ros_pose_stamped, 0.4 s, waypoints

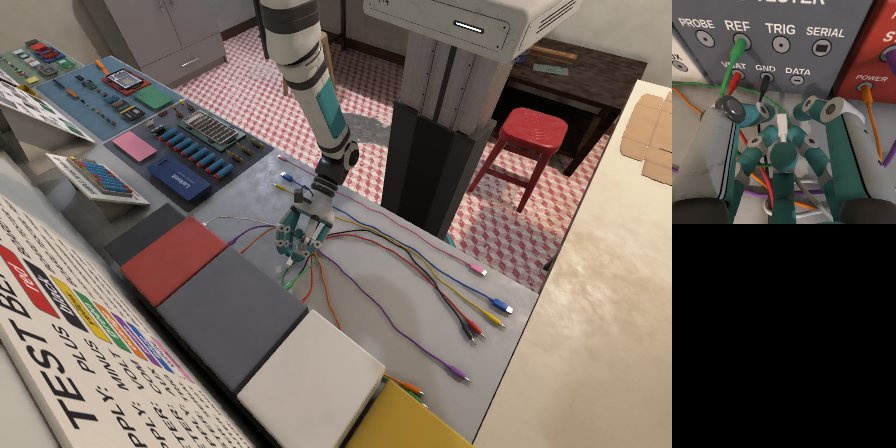R 535 42 56, 83 22 -52, -26 -67 -69, 25, tips 0 -29 147, 28 -9 147, 7 9 149, 12 -17 93, -12 -5 150. Base. Camera 717 393 669, -40 -44 -80, -72 70 -3
pose: {position: {x: 0.5355, y: 0.0423, z: 0.0559}, orientation: {x: -0.821, y: 0.294, z: -0.403, w: 0.278}}
gripper: {position: 0.0251}
thumb: {thumb_x: 0.0000, thumb_y: -0.0289, thumb_z: 0.1468}
index: {index_x: 0.0278, index_y: -0.0089, index_z: 0.1470}
middle: {middle_x: 0.0070, middle_y: 0.0091, middle_z: 0.1487}
ring: {ring_x: 0.0124, ring_y: -0.0173, ring_z: 0.0930}
little: {little_x: -0.0125, little_y: -0.0053, little_z: 0.1496}
base: {forward: 0.0000, left: 0.0000, turn_left: 0.000}

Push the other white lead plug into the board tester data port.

pose: {position: {x: 0.5722, y: 0.0428, z: 0.0479}, orientation: {x: -0.773, y: 0.364, z: -0.455, w: 0.249}}
gripper: {position: 0.0104}
thumb: {thumb_x: 0.0000, thumb_y: -0.0281, thumb_z: 0.1470}
index: {index_x: 0.0281, index_y: -0.0090, index_z: 0.1474}
middle: {middle_x: 0.0017, middle_y: 0.0047, middle_z: 0.1455}
ring: {ring_x: 0.0123, ring_y: -0.0173, ring_z: 0.0932}
little: {little_x: -0.0064, little_y: -0.0019, little_z: 0.1466}
